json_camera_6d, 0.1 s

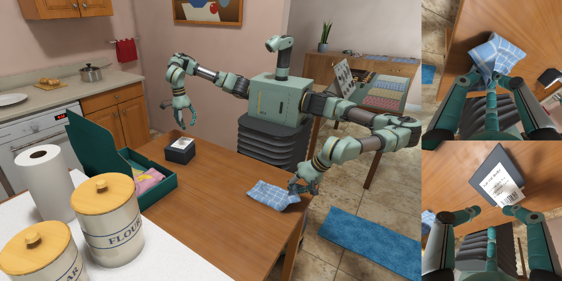R -123 -78 1208, 15 91 39, 14 -41 90, 45, tips 0 -31 146, 26 15 147, -26 16 146. L 310 178 942, -37 62 69, -88 1 -47, 0, tips 0 4 147, 10 -8 148, -4 -4 148. Base. Camera 710, -1 -87 -50
{"right": {"position": [-0.123, -0.078, 1.208], "rotation": [-0.978, 0.080, 0.192, 0.143, -0.413, 0.899], "gripper": 0.045, "thumb": [0.000, -0.031, 0.146], "index": [0.026, 0.015, 0.147], "middle": [-0.026, 0.016, 0.146]}, "left": {"position": [0.310, 0.178, 0.942], "rotation": [0.298, 0.786, -0.543, -0.881, 0.007, -0.473], "gripper": 0.000, "thumb": [0.000, 0.004, 0.147], "index": [0.010, -0.008, 0.148], "middle": [-0.004, -0.004, 0.148]}, "base": [0.000, 0.000, 0.000]}

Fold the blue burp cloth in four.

{"right": {"position": [-0.123, -0.078, 1.208], "rotation": [-0.978, 0.081, 0.193, 0.143, -0.413, 0.899], "gripper": 0.045, "thumb": [0.000, -0.031, 0.146], "index": [0.026, 0.015, 0.146], "middle": [-0.027, 0.016, 0.146]}, "left": {"position": [0.297, 0.172, 0.949], "rotation": [0.345, 0.682, -0.645, -0.908, 0.070, -0.413], "gripper": 0.050, "thumb": [0.000, -0.028, 0.123], "index": [-0.028, 0.016, 0.112], "middle": [0.034, 0.020, 0.109]}, "base": [0.000, 0.000, 0.000]}
